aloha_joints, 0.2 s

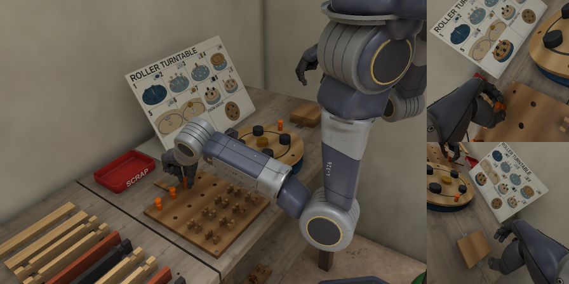R joints 35 17 -3 111 35 -106 -47, 419 -291 934, 0 0 -100, 84 54 0, 42, tips 15 18 124, 24 75 125, 6 75 125, -10 40 66, -22 39 60. L joints 62 10 -50 99 28 -69 -35, 483 252 838, 9 3 -100, -92 38 -7, 18, tips 15 -30 124, 24 -62 126, 6 -63 125, -10 -41 66, -22 -39 59. Torso joints 614. Base. Camera -106 714 1413, 61 -59 -53, -74 -67 -9
[1.085, 0.178, -0.864, 1.732, 0.492, -1.212, -0.614, 0.19, 0.015, -0.030, 0.124, 0.024, -0.062, 0.126, 0.006, -0.063, 0.125, -0.010, -0.041, 0.066, -0.022, -0.039, 0.059, 0.606, 0.296, -0.058, 1.934, 0.617, -1.845, -0.826, 0.44, 0.015, 0.018, 0.124, 0.024, 0.075, 0.125, 0.006, 0.075, 0.125, -0.010, 0.040, 0.066, -0.022, 0.039, 0.060, 0.614, 0.000, 0.000, 0.000]

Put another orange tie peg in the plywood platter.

[1.084, 0.180, -0.864, 1.732, 0.495, -1.215, -0.616, 0.10, 0.015, -0.033, 0.124, 0.024, -0.056, 0.126, 0.006, -0.058, 0.125, -0.010, -0.040, 0.066, -0.022, -0.039, 0.059, 0.606, 0.296, -0.058, 1.934, 0.617, -1.845, -0.826, 0.44, 0.014, 0.018, 0.124, 0.024, 0.075, 0.125, 0.006, 0.075, 0.125, -0.010, 0.040, 0.066, -0.021, 0.039, 0.060, 0.614, 0.000, 0.000, 0.000]
